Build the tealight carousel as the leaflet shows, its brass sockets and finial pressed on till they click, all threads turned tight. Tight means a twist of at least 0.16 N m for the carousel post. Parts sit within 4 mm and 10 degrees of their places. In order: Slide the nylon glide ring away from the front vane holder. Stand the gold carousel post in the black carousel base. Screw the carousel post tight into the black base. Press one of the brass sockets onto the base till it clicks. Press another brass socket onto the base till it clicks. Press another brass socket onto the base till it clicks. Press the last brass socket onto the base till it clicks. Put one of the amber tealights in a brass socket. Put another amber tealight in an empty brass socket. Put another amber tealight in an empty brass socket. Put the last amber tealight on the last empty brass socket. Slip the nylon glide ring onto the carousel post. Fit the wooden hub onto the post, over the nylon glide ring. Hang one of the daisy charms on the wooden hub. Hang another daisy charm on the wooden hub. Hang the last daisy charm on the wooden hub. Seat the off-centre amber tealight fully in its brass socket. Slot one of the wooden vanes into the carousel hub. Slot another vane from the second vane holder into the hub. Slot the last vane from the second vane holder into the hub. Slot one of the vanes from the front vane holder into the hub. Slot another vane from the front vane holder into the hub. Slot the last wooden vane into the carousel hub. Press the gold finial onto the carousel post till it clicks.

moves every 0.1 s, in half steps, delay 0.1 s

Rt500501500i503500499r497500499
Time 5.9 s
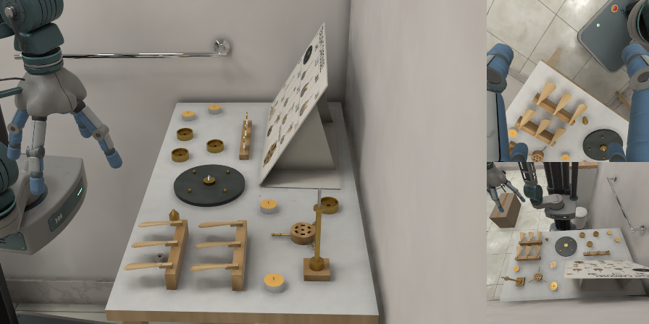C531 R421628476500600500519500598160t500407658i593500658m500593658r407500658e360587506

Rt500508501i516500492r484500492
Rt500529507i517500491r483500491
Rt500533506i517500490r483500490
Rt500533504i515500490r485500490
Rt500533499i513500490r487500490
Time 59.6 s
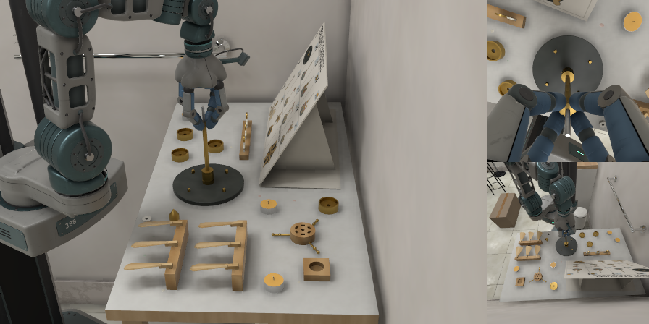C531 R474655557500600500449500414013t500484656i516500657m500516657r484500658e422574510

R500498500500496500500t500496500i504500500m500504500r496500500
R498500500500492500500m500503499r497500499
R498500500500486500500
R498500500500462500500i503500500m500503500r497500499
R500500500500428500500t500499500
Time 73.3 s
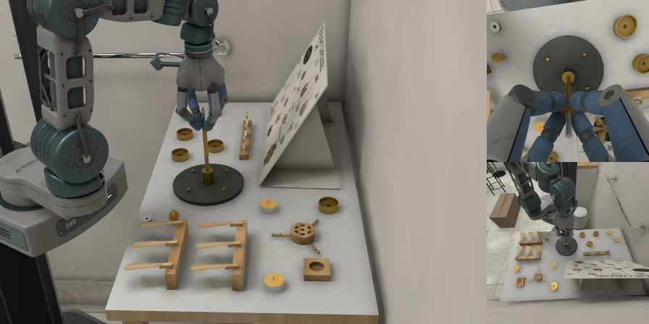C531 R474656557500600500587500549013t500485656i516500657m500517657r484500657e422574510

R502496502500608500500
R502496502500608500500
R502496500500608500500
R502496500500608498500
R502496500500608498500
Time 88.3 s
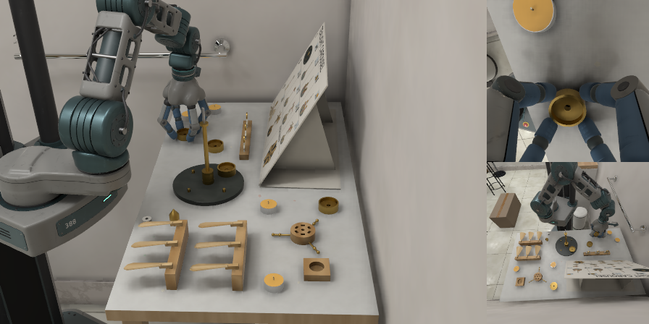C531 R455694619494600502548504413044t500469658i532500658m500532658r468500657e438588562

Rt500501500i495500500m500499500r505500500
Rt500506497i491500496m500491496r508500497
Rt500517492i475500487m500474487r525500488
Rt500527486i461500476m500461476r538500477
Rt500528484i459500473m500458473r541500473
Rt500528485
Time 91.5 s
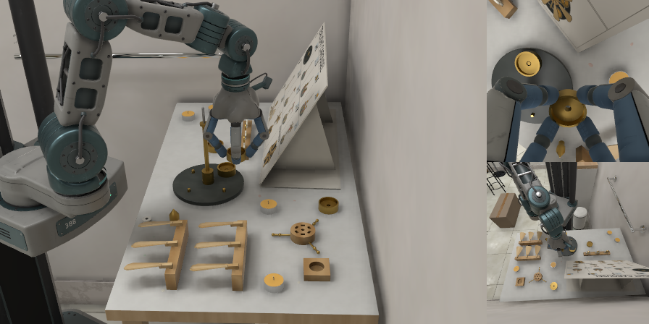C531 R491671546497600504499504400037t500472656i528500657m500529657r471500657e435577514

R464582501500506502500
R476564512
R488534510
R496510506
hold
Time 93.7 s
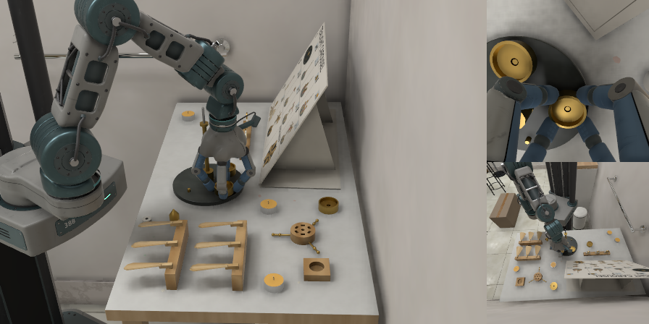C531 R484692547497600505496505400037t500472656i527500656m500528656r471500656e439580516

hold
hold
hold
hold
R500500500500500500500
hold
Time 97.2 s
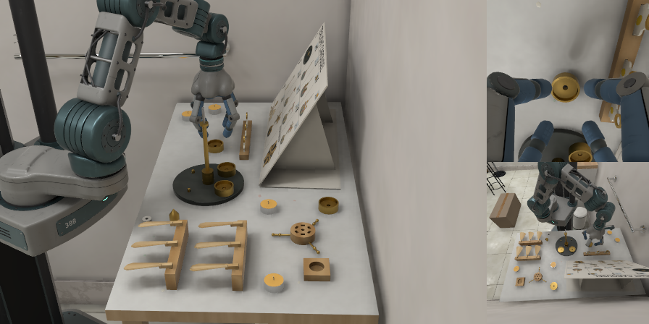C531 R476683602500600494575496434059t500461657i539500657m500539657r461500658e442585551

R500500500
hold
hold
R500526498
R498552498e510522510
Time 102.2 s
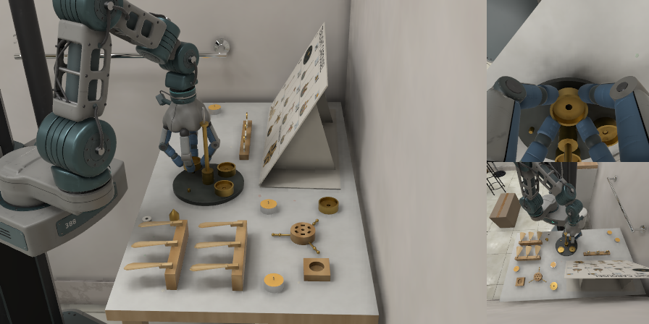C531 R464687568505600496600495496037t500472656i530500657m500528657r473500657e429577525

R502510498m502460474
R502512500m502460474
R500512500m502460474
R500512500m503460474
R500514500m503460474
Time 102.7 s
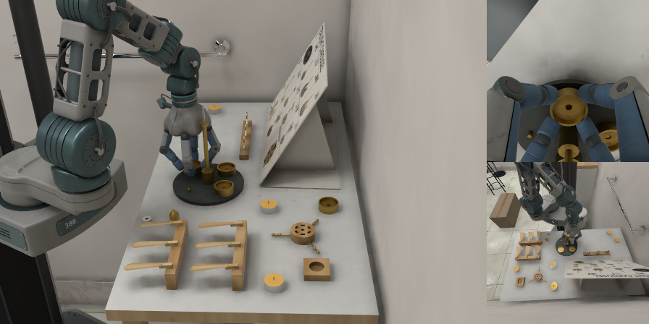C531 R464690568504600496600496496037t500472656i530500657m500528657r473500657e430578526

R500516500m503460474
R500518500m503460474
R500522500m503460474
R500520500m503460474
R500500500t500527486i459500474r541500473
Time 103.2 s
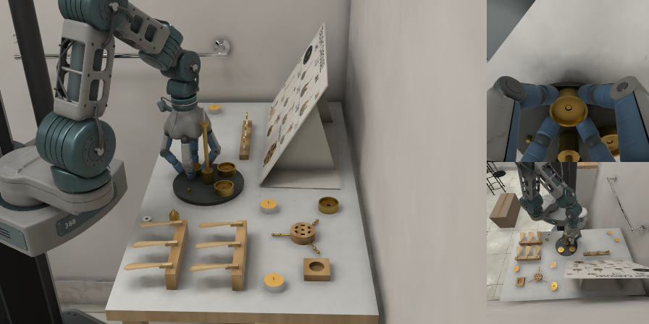C531 R464692568504600496600496495037t500472656i529500656m500528657r473500657e431578527

hold
hold
hold
hold
hold
R500500500
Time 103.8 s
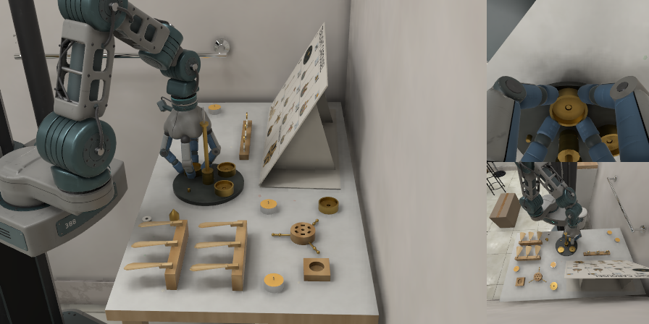C531 R464691568504600496600496495038t500471656i530500657m500529657r472500657e431578527

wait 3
Rt500519491i469500484m500470484r530500483
Rt500506498i491500497m500491497r509500497
R500502500t500499500i501500500m500501500r499500500
Rt500497500i503500500m500503500r497500500
Rt500495500i505500500m500506500r494500500
Rt500491501i508500500m500509500r489500500
hold
Rt500496501i508500501m500505500r494500500
R500492500i502500500
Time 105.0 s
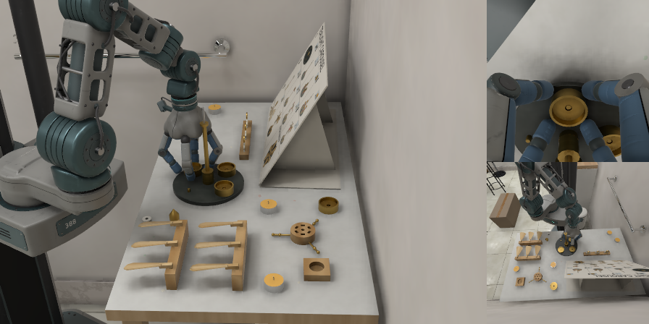C531 R464692568504600496600496496056t500462657i537500657m500537657r463500657e431578527

R500464500
R498434502
R498416502i499500500
R498410502
R498408502500500502500
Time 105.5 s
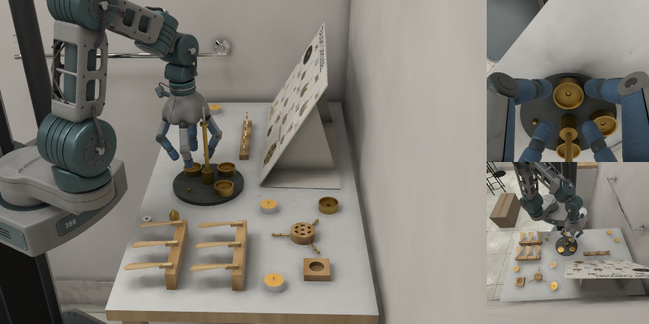C531 R464680568504600496600496496058t500461657i540500657m500539657r461500657e427576521

R498408502502500504500
R498408502504500506500
R500408498504498506500
R512406486502496504500
R527410471500490502500
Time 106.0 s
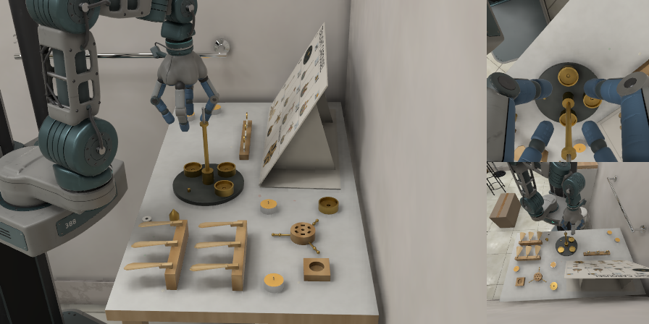C531 R463656568501600499600499496058t500461657i539500657m500539657r461500657e421574512

R547426453500484500500
R565450439498478500500
R579482432498474500500
R587510432498472500500
R589530434498472500500
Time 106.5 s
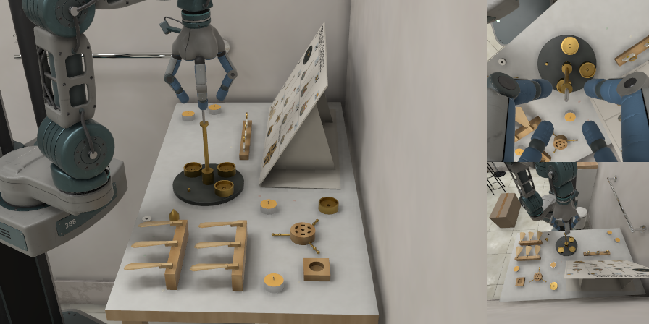C531 R476639556500600500599500512058t500461657i539500657m500539657r461500657e421574510

R587544438500472500500
R587554446500472500500
R587560450500472498500
R585566456498472496500
R585568460498472496500
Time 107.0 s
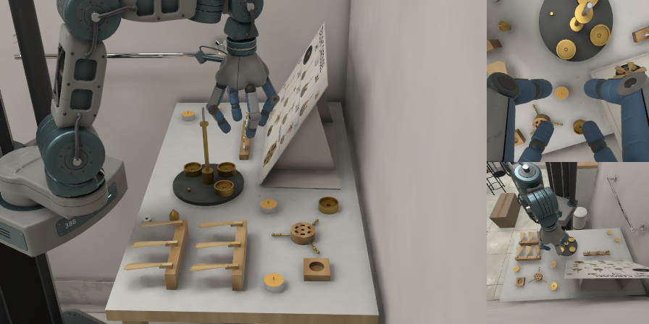C531 R499651541499600500593501537058t500461657i539500657m500539657r461500657e434577512

R585570464498472494500
R587572470498470492500
R587572474498472490500
R588572482500472490500
R592568490500472494500e574558509
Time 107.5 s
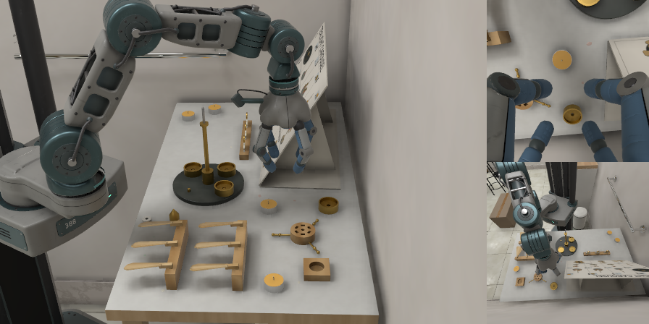C531 R521668532503600499580498560058t500461657i539500657m500539657r461500657e451585514

R592562496500474496500e578568512
R580550502498480496500
R560536505500486496500
R532518505500492496500
hold
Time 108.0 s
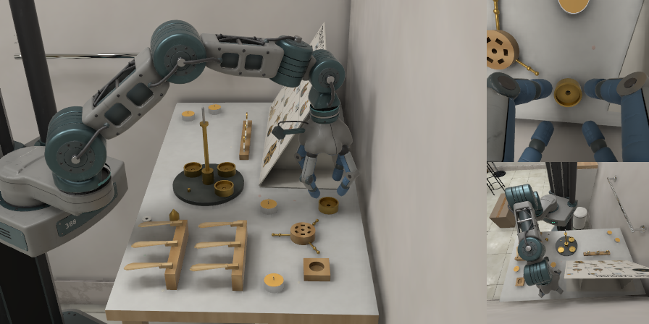C531 R542682532506600500566496575058t500461657i539500657m500539657r461500657e469600518

hold
R500500500
hold
hold
R498526500500500502500
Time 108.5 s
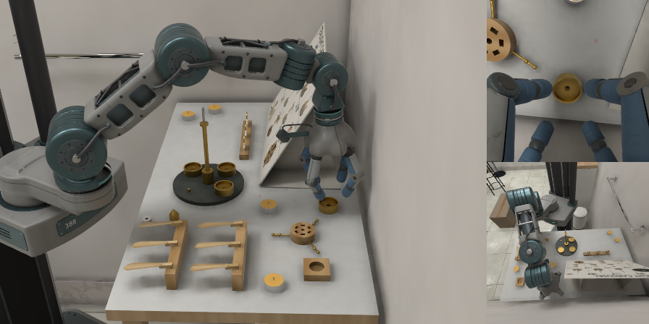C531 R543683532507600500565495576058t500461657i539500657m500539657r461500657e470601518

R496552498
R496558498500502502500
R496542498
R498522500
hold
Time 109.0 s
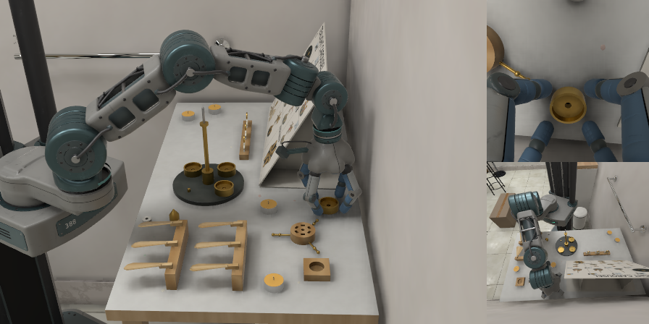C531 R542694532506600500566496575058t500461657i539500657m500539657r461500657e472604518

hold
hold
Rt500505500i496500500m500496500r505500500
hold
Rt500505500i496500500m500496500r505500500
Rt500505500i496500500m500496500r505500500
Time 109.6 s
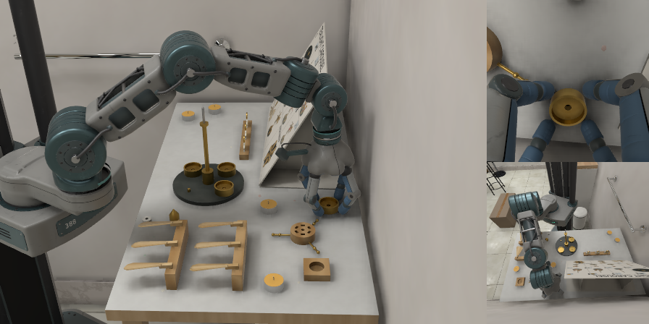C531 R543694532506600500566496575051t500466657i536500657m500536657r464500657e472605518

Rt500505500i496500500m500496500r505500500
Rt500505500i496500500m500496500r505500500
Rt500505500i496500500m500496500r505500500
Rt500501500i496500500m500499500r505500500
Rt500499500i496500500m500501500r500500499
Rt500507497i492500497m500491497r509500496
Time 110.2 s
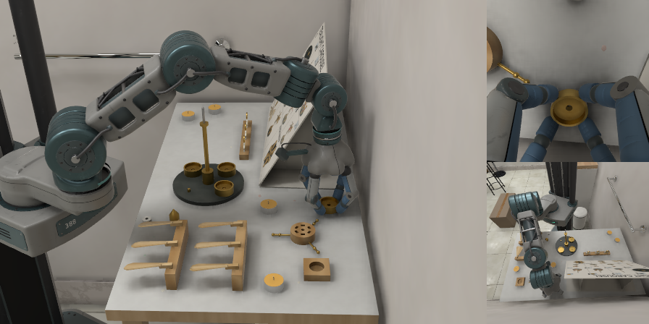C531 R543694532506600500566496575042t500471658i531500657m500533658r470500658e472604518

Rt500519492i476500489m500474489r526500488
Rt500528485i462500477m500460477r540500476
Rt500528484i460500474m500458474r542500473
Rr541500474
hold
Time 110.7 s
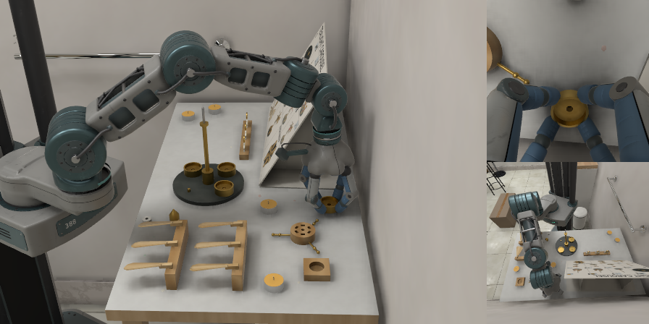C531 R543694532506600500566496575037t500474656i529500656m500531657r472500657e472605518

Rt500526486
R500486500
R498466500
R486454498500496500500
R464458491500490500500
R438464485500482500500
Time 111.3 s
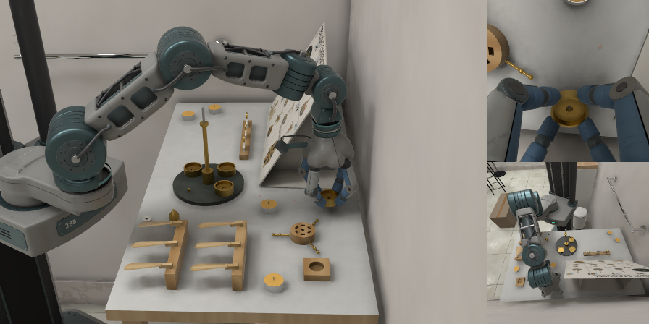C531 R542689532506600500565496576037t500474656i529500656m500531657r472500657e470602518

R416466478500476500500
R400468478500470502500
R394474480500468502500
R392482482502466502500
R392488484502466502500
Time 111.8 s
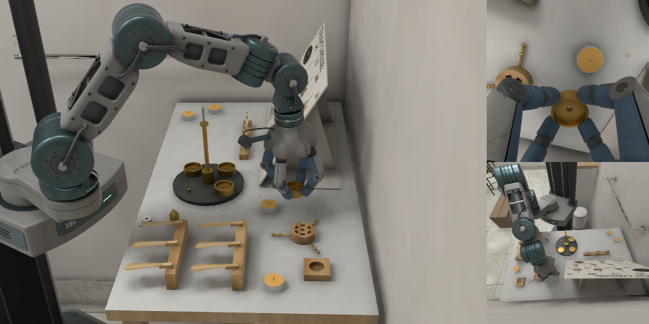C531 R520680527506600501547496588037t500474656i529500656m500531657r472500657e451587510

R390494490500466502500i461501475m500458473r541501473
R390500498500468502500
R390504508500468502500
R392508516500468502500
R397510530500474502500
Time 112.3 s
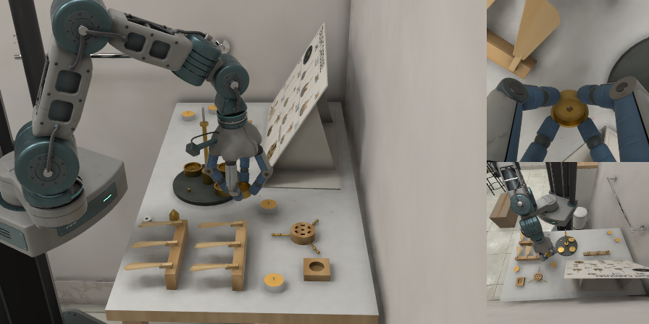C531 R491679525506600504519495598037t500474656i529500656m500531657r472500657e428578503

R403510544500482502500i461501475r541501474
R411508558500490502500i461501475r541501474
R421506570i461501475r541501474
R441506569i461501475r541501474
R465506555i461501475r541501474
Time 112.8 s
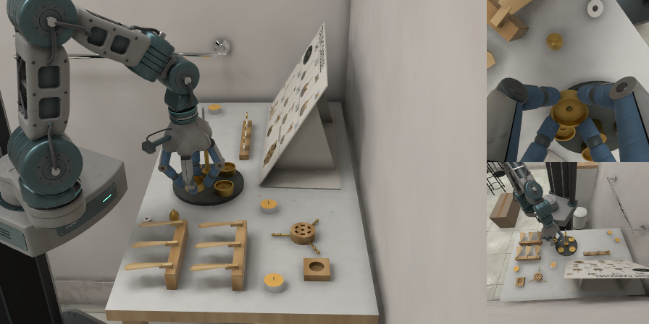C531 R467681538506600504504496600037t500474656i529500656m500531657r472500657e415574501

R485516538i461501475r541501474
R504530524t500525487i461502475r541502474
R510530514i461502475r541502474
R508516506i461502475r541502474
Ri461502475r541502474
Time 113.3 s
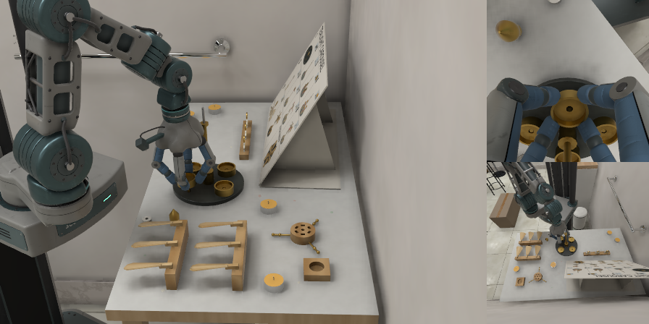C531 R463687547505600504504496600037t500474656i529500656m500531657r472500657e419575507

Ri461502475r541502474
Ri461502475r541502474
R500500498i461502475r541502474
R500504498500498500500i461502475r541502474
R502508496i461502475r541502474
R502510496i461502475r541502474
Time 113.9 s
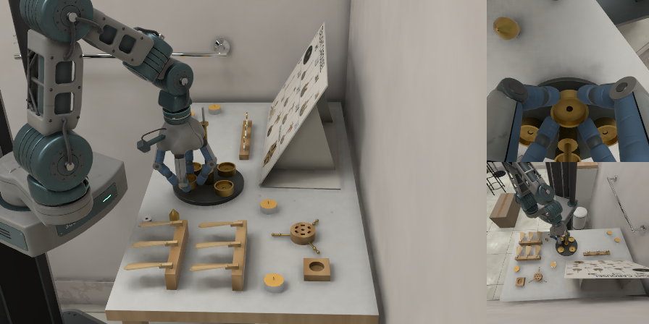C531 R463687547505600504504496600037t500474656i529500656m500531657r472500657e420575508

R502512498i461502475m499457473r541502474
R500512500i461502475r541502474
R500510500i461502475r541502474
R500512500i461502475r541502474
R500516500i461502475r541502474e504510506
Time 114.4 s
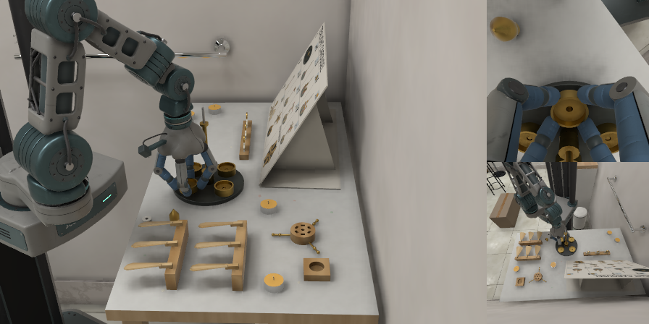C531 R464690547505600504503496600037t500474656i529500656m500531657r472500657e421576509

R500518500i461502475r541502474
R500520500i461502475r541502474
R502520500i461502475m499457472r541502473
R502500500t500527485m500459475
hold
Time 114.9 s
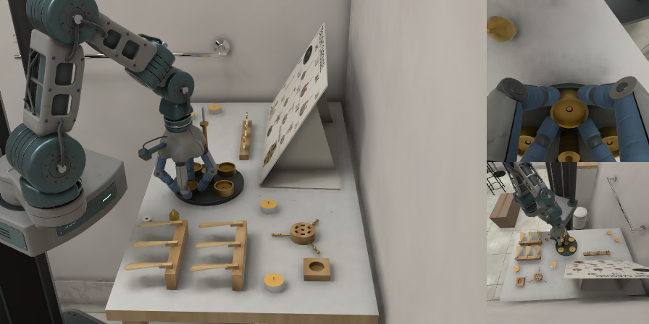C531 R464692547505600505503495600037t500474656i528500656m500530657r472500657e422577509

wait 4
R500500500
hold
hold
hold
Rt500524487i464500479m500462478r538500477
Rt500511495i483500492m500481492r518500492
R500502500t500499500i501500500m500501500r499500500
Rt500498500i503500500m500503500r497500500
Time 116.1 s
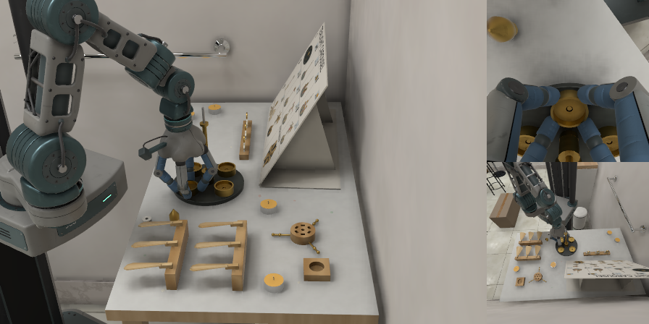C531 R464691547505600504503495600038t500473656i529500656m500531657r472500657e422577509

Rt500496500i504500500m500505500r496500500
Rt500490500i509500500m500508500r491500500
Rt500488501i509500501m500508500r491500500
R500500500i507500501m500503500r494500500
Rt500496501i502500501
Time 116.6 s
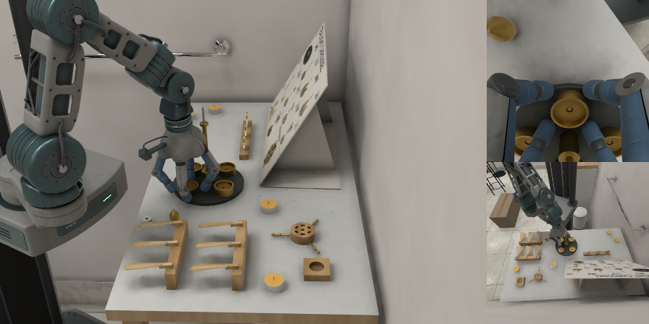C531 R464692547505600504503496600058t500462657i538500657m500540657r462500657e422577509

R496486496t500500501
R490466488t500501500
R495458472500500502500
R511464456
R537476443500500504500
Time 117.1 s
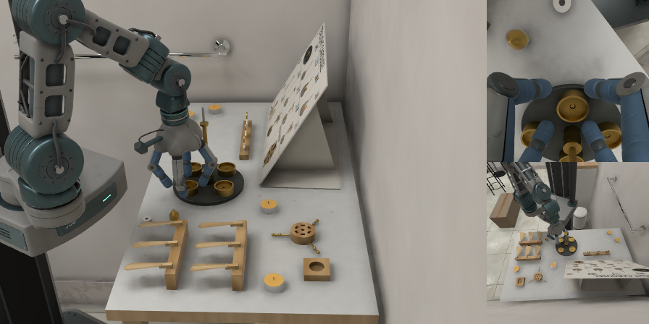C531 R463685543504600504503496600059t500461657i539500658m500539657r461500657e417575505

R557486433500500506500
R579496442
R595502458500498504500
R602504480500498504500
R604504496498500504500
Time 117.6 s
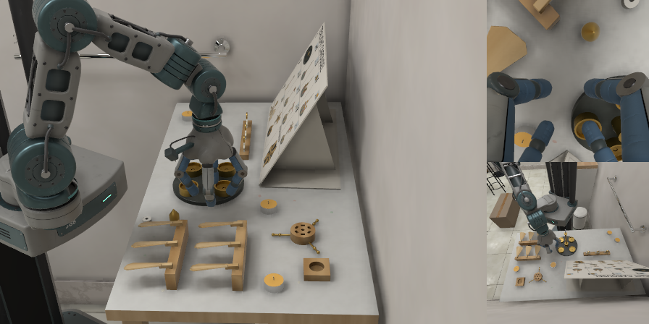C531 R481683529500600505503495600059t500461657i539500658m500539657r461500657e424577502

R604502508498500504500
R602500514
R588498514500500502500
R566498511
R538498507
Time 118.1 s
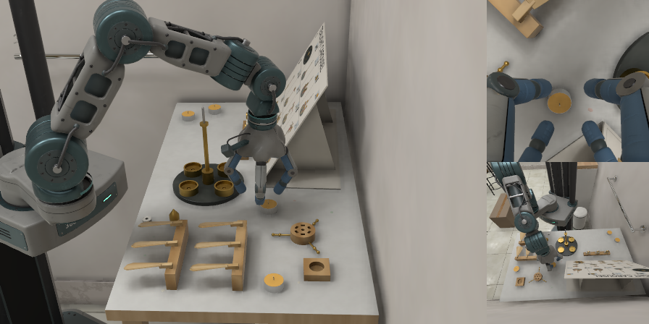C531 R506683531495600504503496600059t500461657i539500658m500539657r461500657e446585509

hold
hold
hold
hold
R500528500i499500500
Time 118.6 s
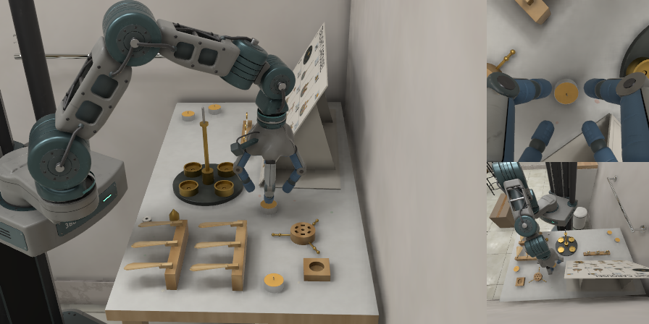C531 R510683532496600504503496600059t500461657i539500658m500539657r461500657e450587510

R498552500t500504499i494500498m500495499r505500499
R500556500500498500500t500504500i496500500m500497500r503500500
R498542500t500502499i496500499m500497499r503500499
R498522500t500501501i500500501m500499501r500500501
R500508500t500502499i497500499m500497499r503500499
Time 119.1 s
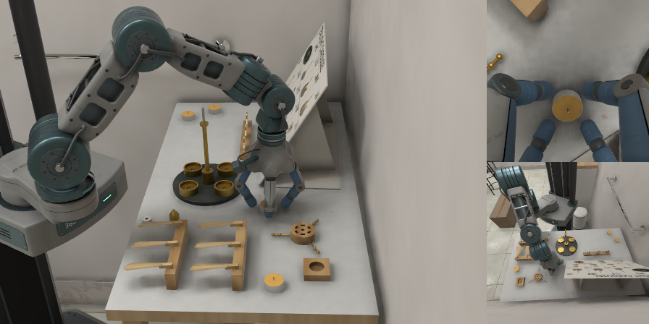C531 R509694532495600504502496600052t500464657i535500657m500536657r465500657e453590511

Rt500499501i501500501m500502501r498500501
Rt500503499i495500499m500496499r504500499
Rt500499501i501500501m500501501r499500501
Rt500504500i496500500m500497500r504500500
Rt500504501i496500501m500497501r503500501
Rr504500500
Rt500505500i495500500m500496500r504500500
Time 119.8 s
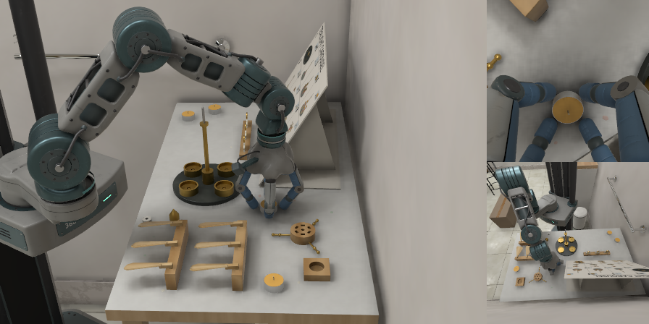C531 R509694532496600504502496600045t500468658i531500657m500532657r468500657e454591511

Rt500506500i495500500m500495500r505500500
Rt500506500i494500500m500495500
Rt500505500i495500500m500495500r504500500
Rt500501500i498500500m500499500r501500500
Rt500504498i494500497m500495498r506500498
R500500500t500507497i489500495m500490496r511500496
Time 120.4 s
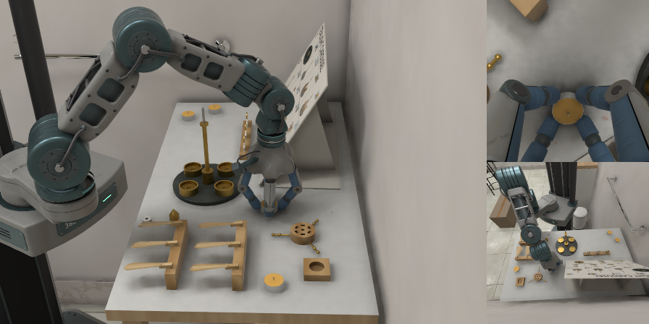C531 R509694532496600504502496600035t500474658i526500658m500528658r472500658e454590511

Rt500509496i487500494m500487495r513500495
hold
Rm500488495r512500495
hold
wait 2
R500488500
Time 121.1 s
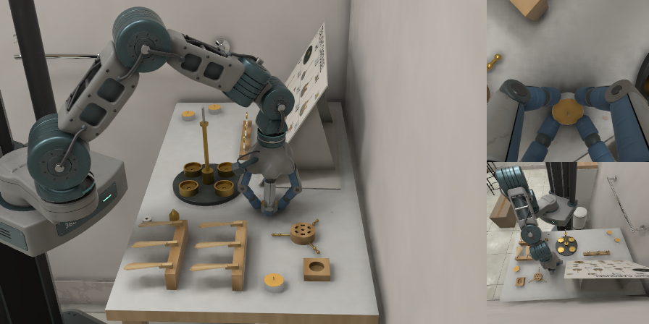C531 R509694532496600504502496600033t500475657i525500657m500527657r473500657e454590511

R500468500
R490456504
R474460509500502500500
R454464519
R435464529500504502500
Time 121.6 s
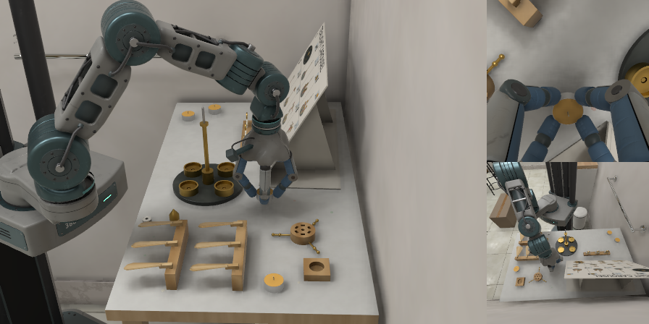C531 R506686533496600504503496600033t500475657i525500657m500527657r473500657e449587510

R425466539
R423474545
R433488543
R451502533
R468516523
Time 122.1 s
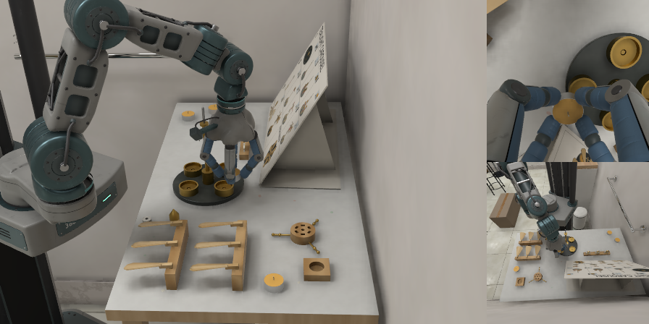C531 R488680543496600504504496600033t500475657i525500657m500527657r473500657e435580511

R480530518
R488528512e504510504
R496516506
hold
hold
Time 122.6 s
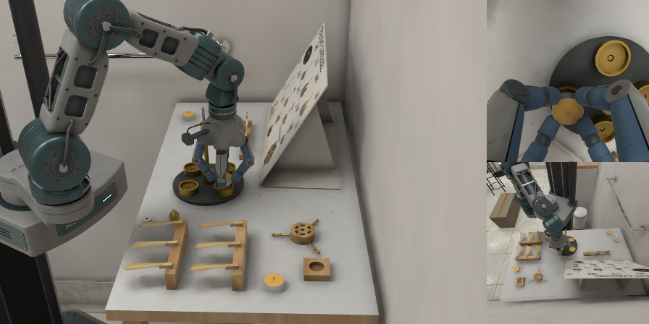C531 R484685546496600504504496600033t500475657i525500657m500527657r473500657e435581512

hold
hold
R498504498502502498500
R498508498
R498510498
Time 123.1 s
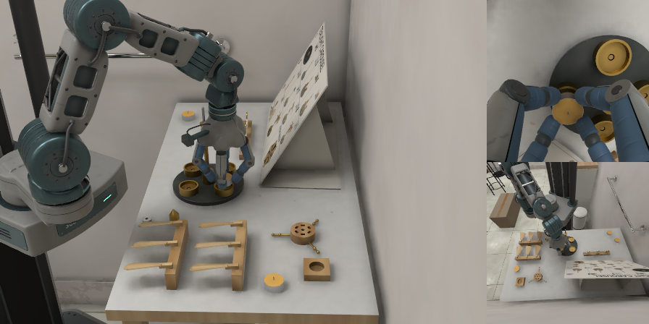C531 R484685546496600505505495600033t500475657i525500657m500527657r473500657e435581512

R498512500
R500512500
R500512498
R500510498
hold
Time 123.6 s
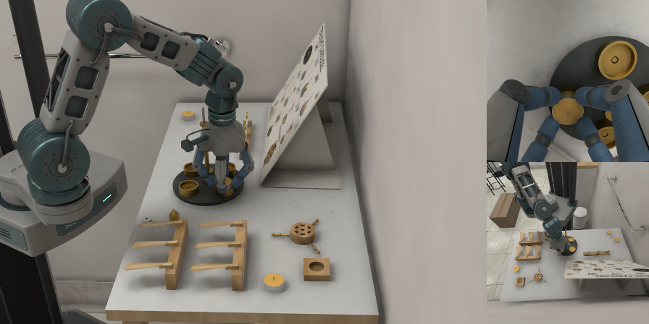C531 R484688546496600505505495600033t500475657i525500657m500527657r473500657e436581512

hold
Rt500506498i490500496m499490496r511500496
Rt500502499i496500498m500496498r504500498
Rt500499500i501500500m500501500r499500500
Rt500497500i503500500m500503500r497500500
Rt500495500i505500500m500505500r495500500
Rt500490500i510500500m500509500r491500500
Ri508500500m500506500r490500500
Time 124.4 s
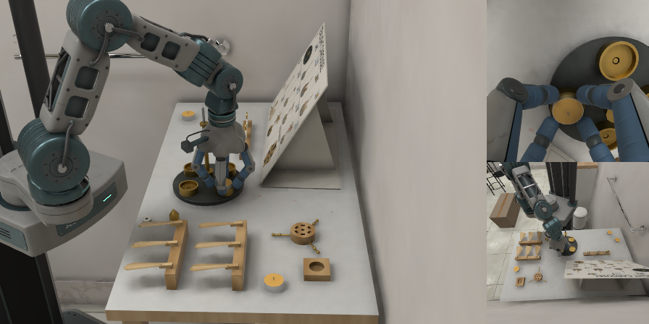C531 R484689546496600505505495600041t500471657i529500658m500531657r469500657e436581513

Rt500495500r496500500
R500498500
R504484496r502500500
R510466486
R517464468500502500500
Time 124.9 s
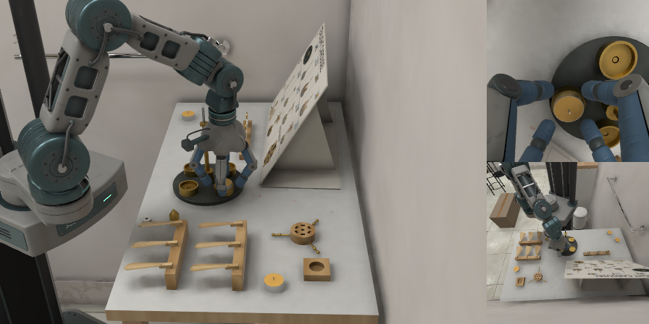C531 R484687546496600505505495600052t500464658i535500658m500536658r464500657e436581512

R521474452498506500500
R525480430496516500500
R530482413496526500500
R534484403496532500500
R538486401494534500500
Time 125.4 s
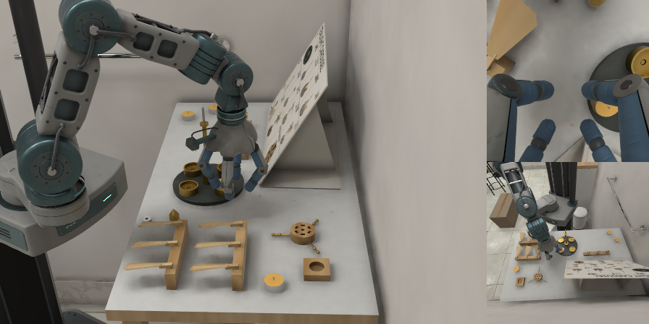C531 R491680529497600504519497598052t500464658i536500658m500536658r464500657e433580506

R538490403494534500500
R538492401494536500500
R538496401494536500500
R540500403492536498500
R538506403492536498500
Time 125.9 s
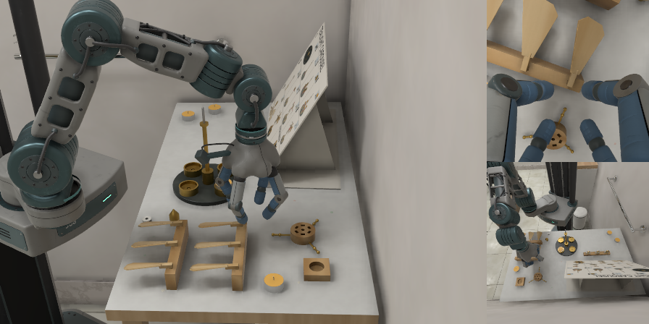C531 R501678503497600500549501587052t500464658i536500658m500536658r464500657e437581498

R536510401494536498500
R532514399494534496500
R526518402494532496500
R518518416494526496500
R513516434496520498500
